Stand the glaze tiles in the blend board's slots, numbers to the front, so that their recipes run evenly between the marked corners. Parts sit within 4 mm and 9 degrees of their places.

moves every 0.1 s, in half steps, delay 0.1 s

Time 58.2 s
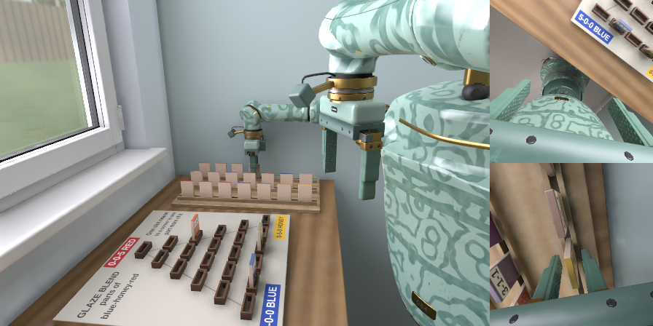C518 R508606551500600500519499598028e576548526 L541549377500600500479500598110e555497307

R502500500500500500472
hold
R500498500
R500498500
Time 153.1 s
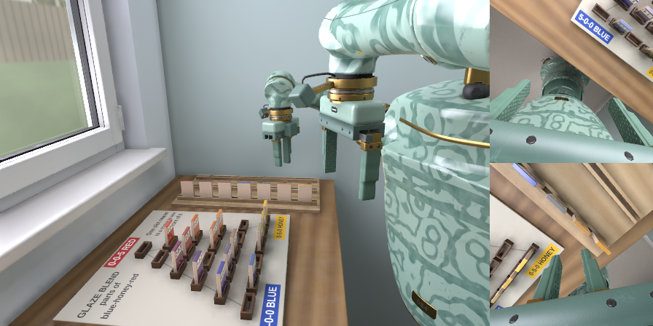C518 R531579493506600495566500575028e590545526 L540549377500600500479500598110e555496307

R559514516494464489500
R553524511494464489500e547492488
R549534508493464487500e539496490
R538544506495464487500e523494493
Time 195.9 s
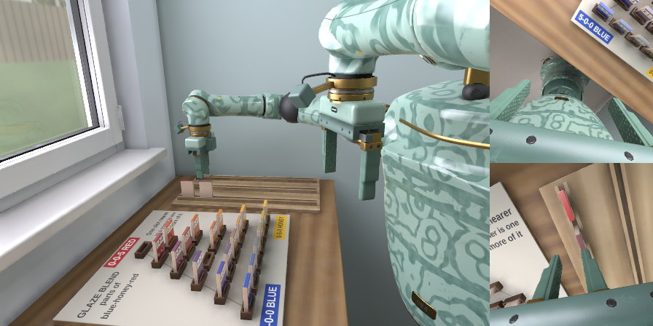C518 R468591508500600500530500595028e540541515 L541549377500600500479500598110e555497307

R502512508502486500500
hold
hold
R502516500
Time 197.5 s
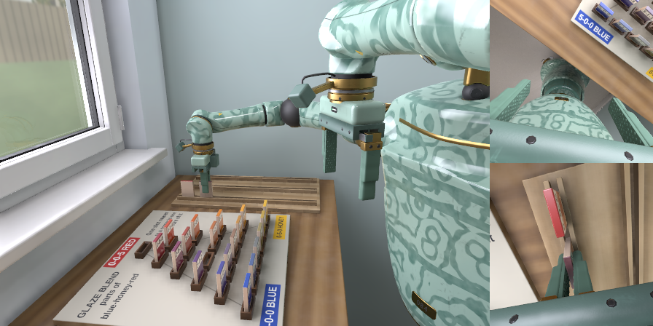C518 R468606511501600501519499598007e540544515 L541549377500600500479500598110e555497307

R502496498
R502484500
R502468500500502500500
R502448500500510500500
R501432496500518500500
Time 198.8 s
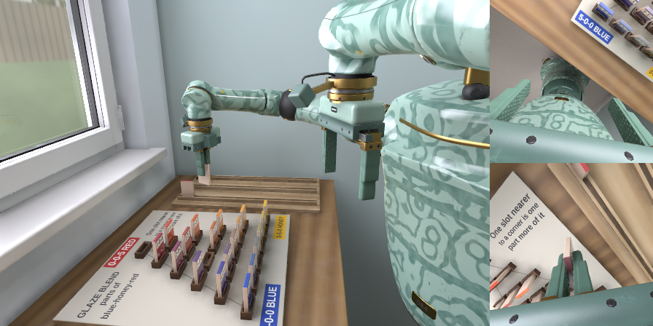C518 R471583484500600501564499577007e537538513 L541549377500600500479500598110e555496307

R510500404498536500500
R511500406500536498500
R511498406500536498500
R511498406498536500500
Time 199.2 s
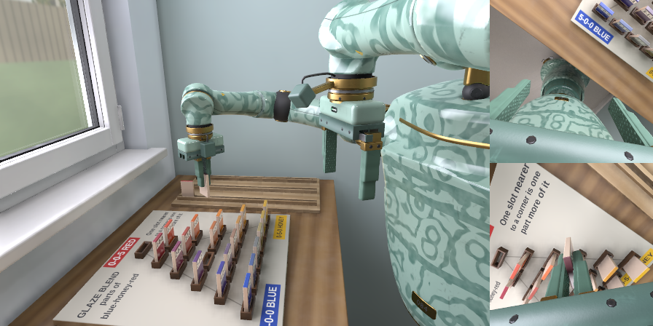C518 R473583461501600502584499554007e528538506 L541549377500600500479500598110e555496307

R511498406498534500500
R511500406498536500500
R511502406500536500500e457498450
R511504406500536500500
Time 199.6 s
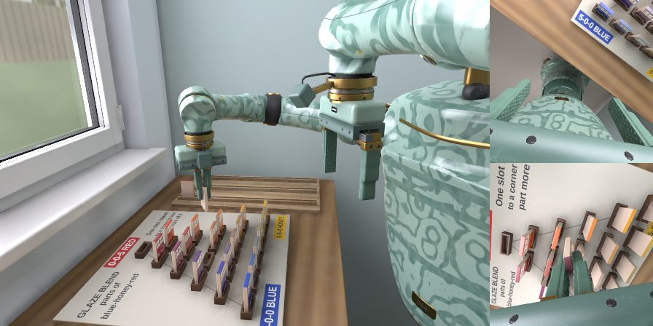C518 R475583443500600501595499533007e521539500 L541549377500600500479500598110e555496307

R511516410498536498500
R509532416498536498500
R506548440500536500500
R505556464500534500500
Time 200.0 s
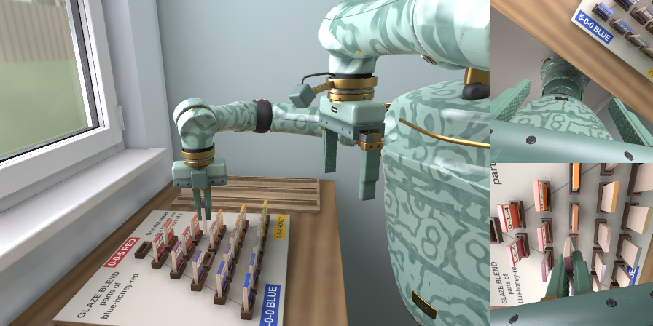C518 R477588424501600502600499506007e512541487 L540549377500600500479500598110e555496307

R503550485498530500500
R501536496498524500500
R502518500500512500500
hold
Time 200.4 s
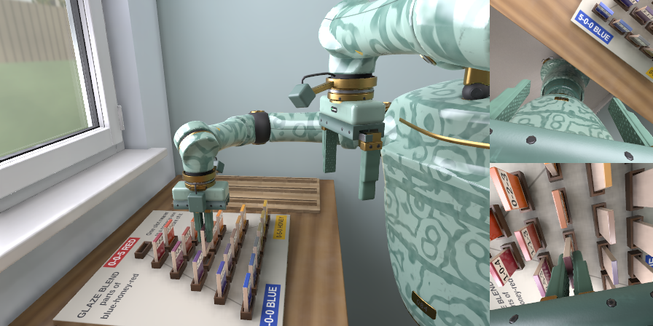C518 R478598421502600501599499485007e510549484 L540549377500600500479500598110e555496307

hold
hold
R500508498500502502500
R499516496502502502500
R502524498
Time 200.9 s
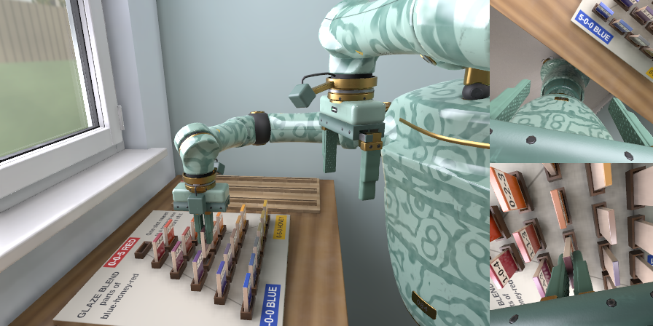C518 R478599420501600501599499485007e510549484 L541549377500600500479500598110e555496307

R502526500
R502522502
R500516502500500500521
hold
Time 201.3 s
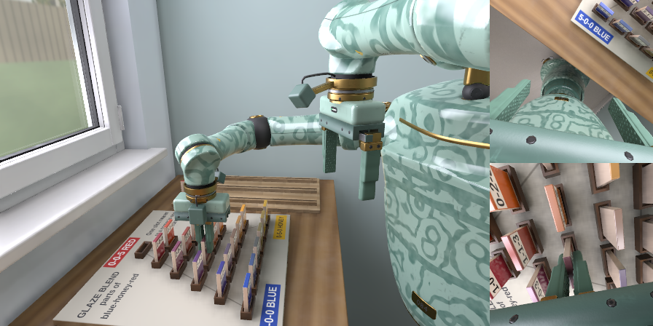C518 R478604420501600502599500484007e510552483 L540549377500600500479500598110e555496307

hold
R502498500
R502496500
R502480500
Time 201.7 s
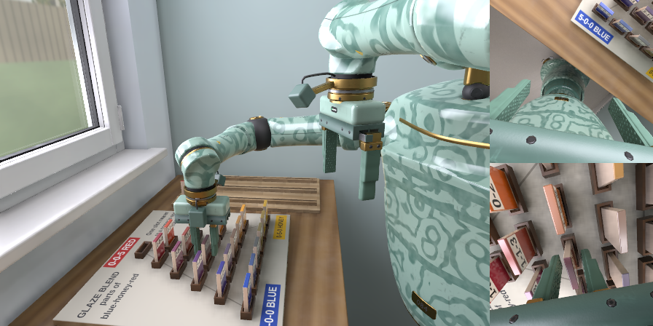C518 R478606420501600502599499484028e510552483 L541549377500600500479500598110e555496307

R500460502
R500442510500494500500
R496432521502484500500
R489446545504474501500
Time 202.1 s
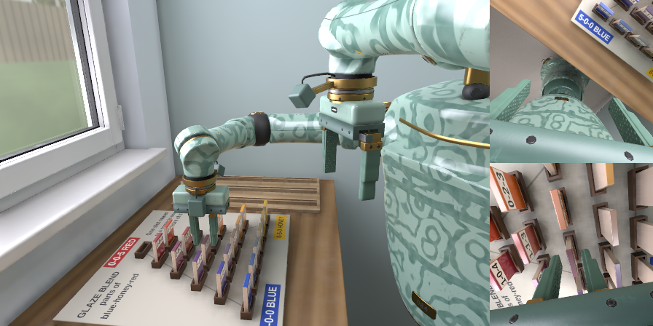C518 R477598421501600502599500486028e510548484 L540549377500600500479500598110e555496307

R482466569506468501500
R481482582506464501500
R480490586506464501500
R479496584506464501500
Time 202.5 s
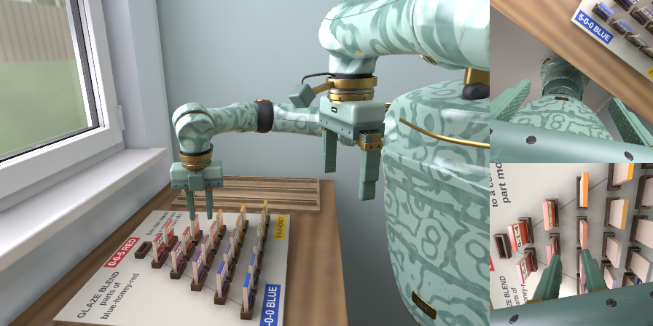C518 R474589434500600506600500509028e515541491 L540549377500600500479500598110e555496307

R479498584507464503500
R479498584507464503500
R478498587507464503500
R477498585507464503500
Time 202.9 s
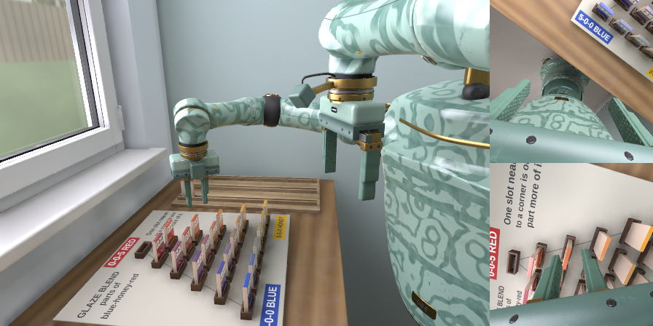C518 R469589453497600509593500536028e521539500 L540549377500600500479500598110e555496307

R477498585507464503500
R477500585507464505500
R479498582505464505500
R479498584505464505500
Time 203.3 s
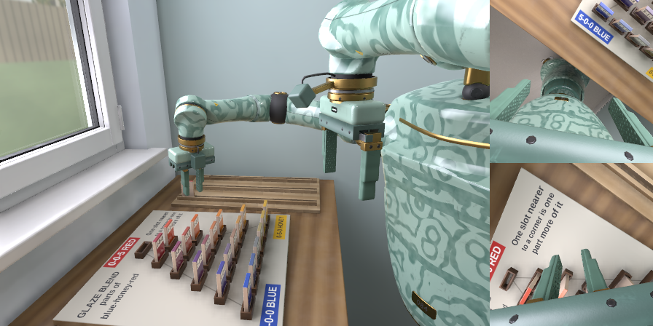C518 R464589472492599512580499560028e528539506 L540549377500600500479500598110e555496307

R479498582505464505500
R477498583505464505500
R477498583505464505500
R479500582503464505500
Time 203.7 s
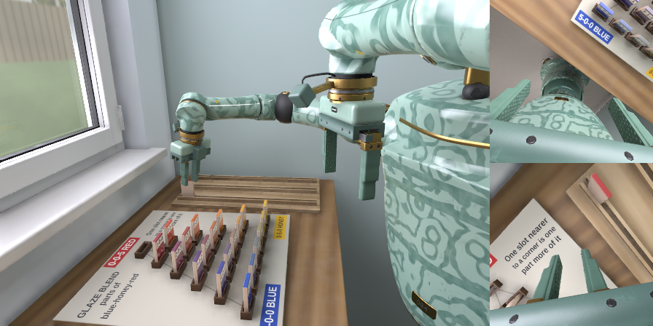C518 R459589490486598511560500580028e534540511 L541549377500600500479500598110e555496307

R478504580503464505500
R479508576504464507500
R481514565504464507500
R487518544503470505500
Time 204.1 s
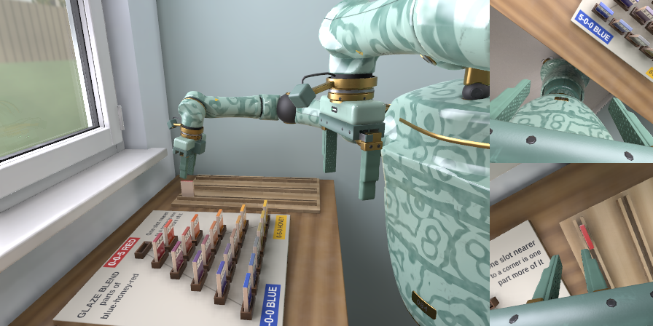C518 R453590510478597508533500594028e537541514 L540549377500600500479500598110e555496307

R492518522503478503500
R498510509501488504500
R501502504500496502500
hold
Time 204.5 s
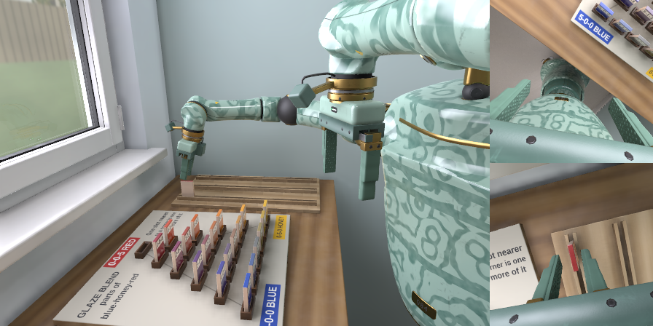C518 R452594514475597505519499598028e538542514 L540549377500600500479500598110e555496307

hold
hold
hold
R500518498
R500536498
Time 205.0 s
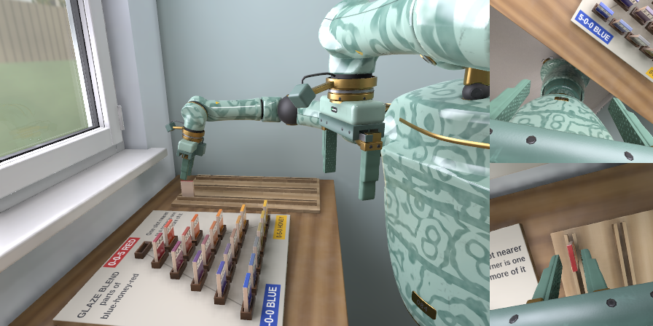C518 R452594514475597506519499598028e538542514 L541549377500600500479500598110e555496307

R500548500
R500548500
R502534500500498500500
R502518500
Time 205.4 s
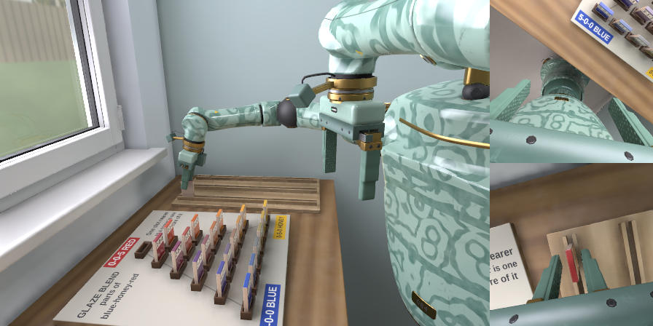C518 R451603514475597506519499598028e537544514 L540549377500600500479500598110e555496307

R502506500
hold
hold
R500500500500500500472
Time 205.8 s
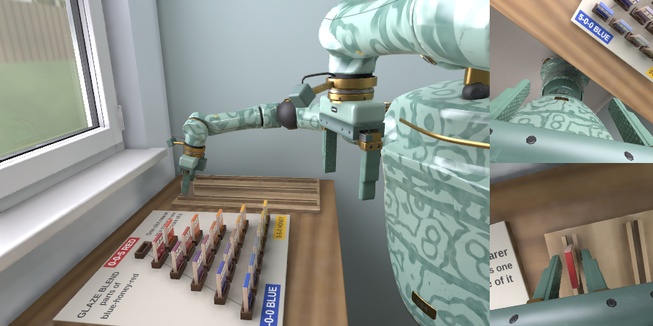C518 R451606514475597505519499598028e537545514 L541549377500600500479500598110e555496307

hold
hold
R502498500
R502496500
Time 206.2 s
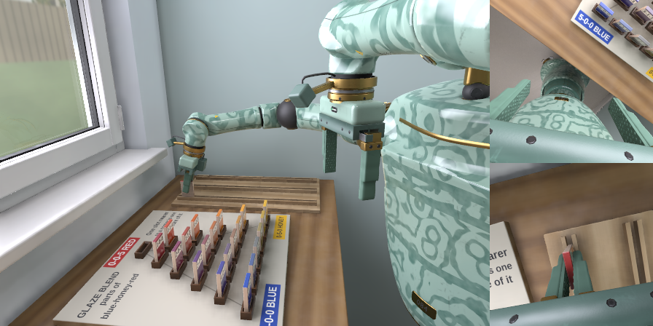C518 R451606514475597506519499598007e537545514 L541549377500600500479500598110e555496307

R502484500
R500468500500502500500
R500450500500510500500
R502434498500518500500e500478500
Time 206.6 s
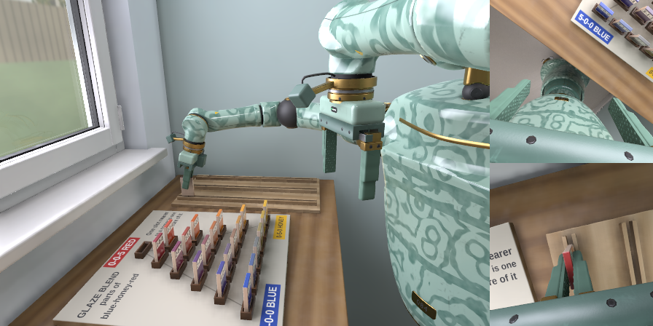C518 R451602514475597506520499598007e537544514 L541549377500600500479500598110e555496307

R501426485500526500500
R495428468500532500500
R491444447500536500500
R487464429500536500500
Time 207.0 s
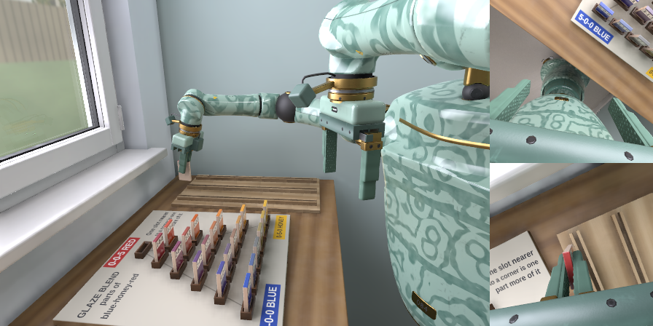C518 R451586509476597511540500591007e536540513 L541549377500600500479500598110e555497307

R485480419500536500500
R484492415500536500500
R484498415500534498500
R484498417500534500500
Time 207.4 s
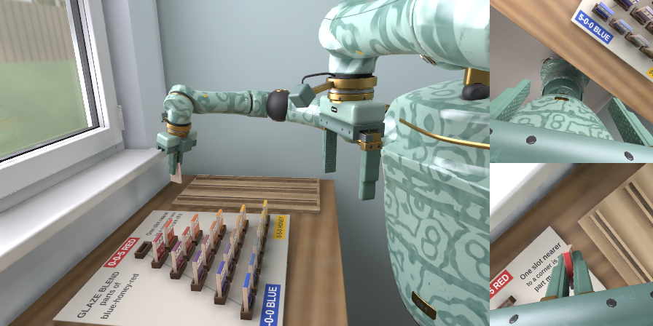C518 R447583492480596518564499577007e528537506 L541549377500600500479500598110e555497307

R486498417500534500500
R486500415498536500500
R486500417498536500500
R486500415500534500500
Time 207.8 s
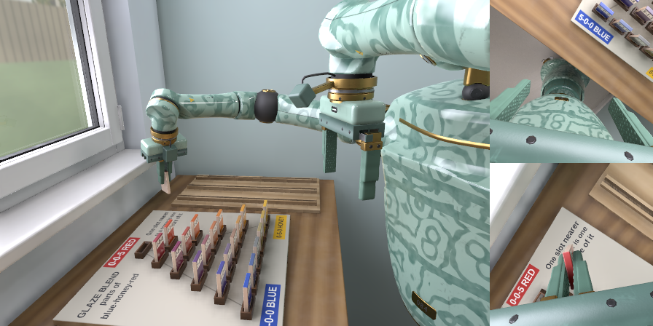C518 R444583474486597522582499557007e518536495 L541549377500600500479500598110e555496307

R486498415500534500500
R486498417500536500500
R486502417500536500500
R486508417500534500500
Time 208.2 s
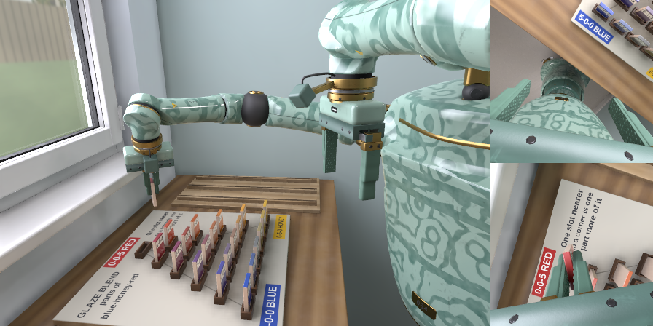C518 R440583455492596525595499532007e509535480 L541549377500600500479500598110e555496307

R487520419500534500500
R488532427500536500500
R493548446500536500500
R497556468500534502500
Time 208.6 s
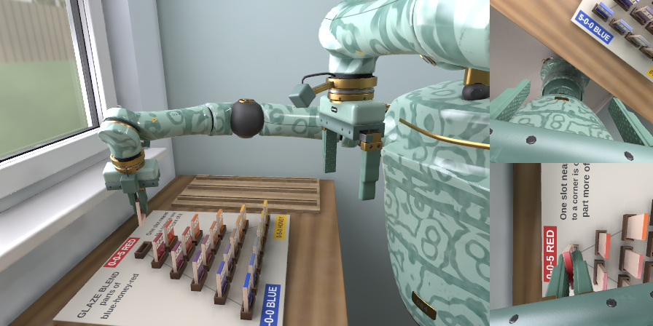C518 R437590437501596527600499502007e502539455 L540549377500600500479500598110e555496307

R501550487500528502500
R502534498500522500500
R502516500500512500500
hold
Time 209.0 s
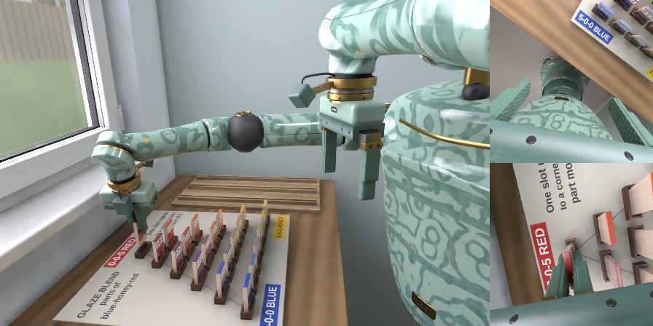C518 R437598436505596527599499486007e501543450 L540549377500600500479500598110e555496307

R502498502500500500500
hold
R500500502
R500504502500502500500
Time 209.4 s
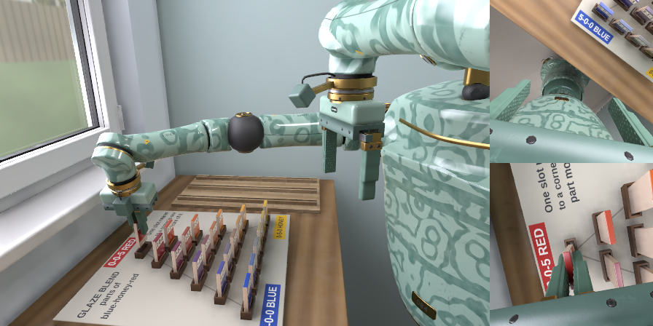C518 R437599436505596527599499485007e501544450 L540549377500600500479500598110e555497307

R503510503
R503520503
R500526502
R500522500
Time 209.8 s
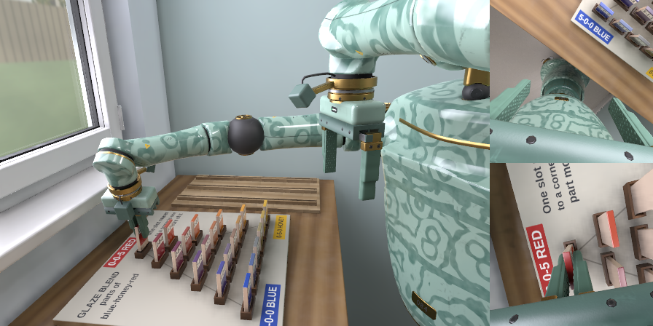C518 R438602436505596527599499484007e501545450 L541549377500600500479500598110e555497307

R502518502502500500521
hold
R500500500
hold
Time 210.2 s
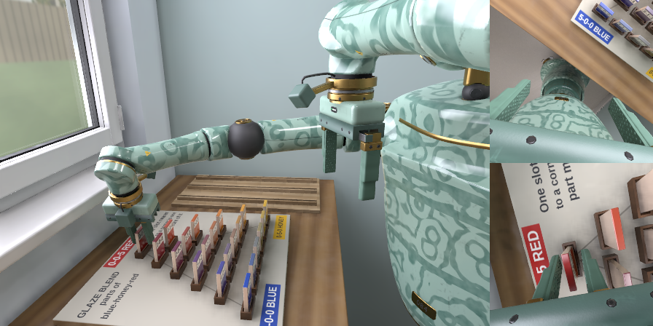C518 R438605436505596528599499484028e501547450 L540549377500600500479500598110e555497307

R502496500
R502480500
R500462502
R502442502
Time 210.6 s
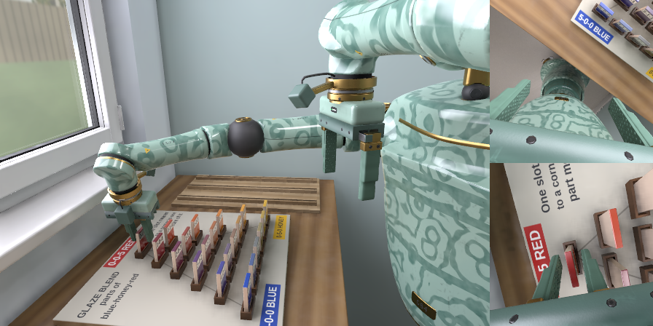C518 R438601436505596528599499484028e501545450 L540549377500600500479500598110e555497307

R502424500500500500540
R506414499500500500540
R512410499500500500540
R525414503500500500540
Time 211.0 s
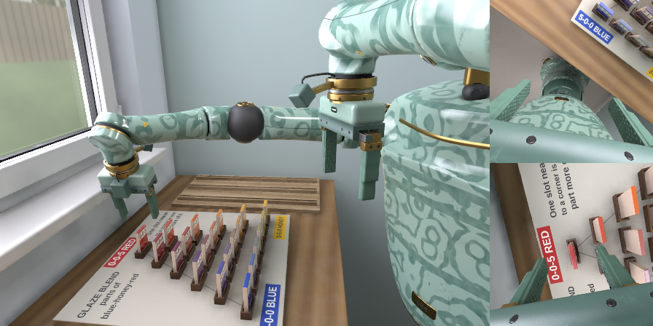C518 R438586436505596528599500484078e502538451 L540549377500600500479500598110e555497307

R540424504500500500531e515444550
R557452506
R567480508
R559496508
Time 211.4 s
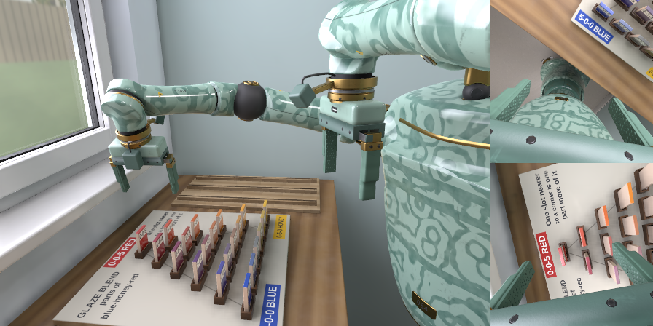C518 R448573437504596528599500484110e504527461 L541549377500600500479500598110e555497307

R542500503
R522500499
R508500500
hold
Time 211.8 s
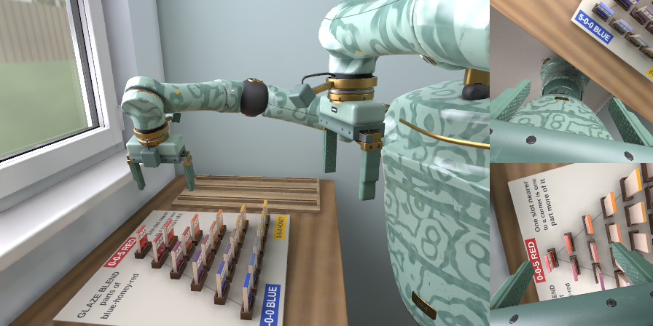C518 R455573438505596528599500484110e507526471 L541549377500600500479500598110e555497307

hold
hold
hold
hold
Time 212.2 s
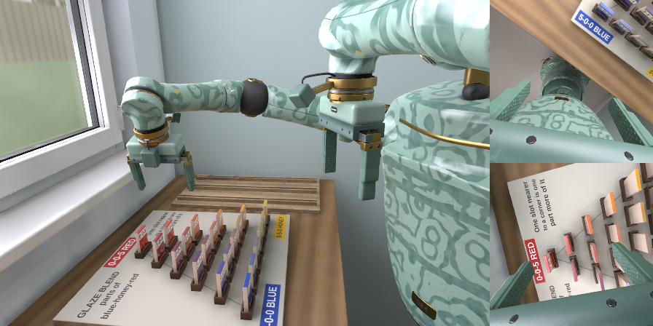C518 R455573438505596527599499484110e507526471 L541549377500600500479500598110e555497307

hold
hold
hold
hold
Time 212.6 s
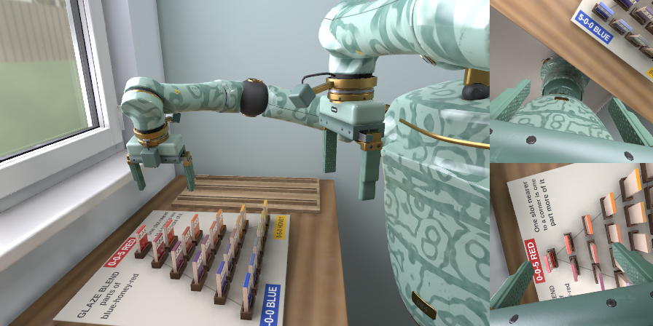C518 R455573438505596527599499484110e507526471 L541549377500600500479500598110e555497307

hold
hold
hold
hold
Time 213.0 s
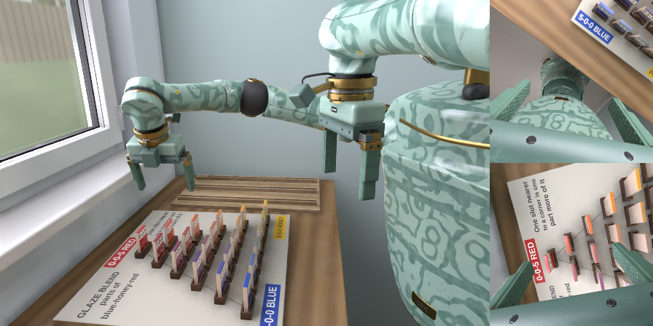C518 R455573438505596527599499484110e507526471 L541549377500600500479500598110e555497307

hold
hold
hold
hold
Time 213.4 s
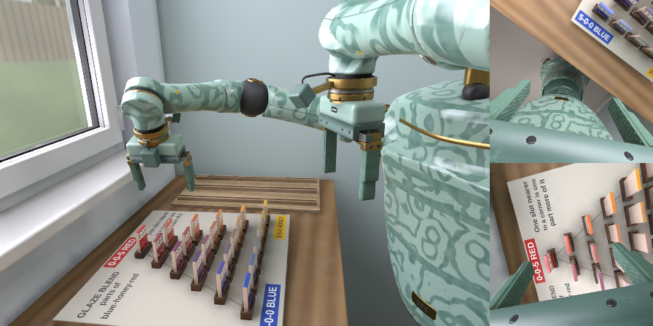C518 R455573438505596527599499484110e507526471 L541549377500600500479500598110e555497307

done
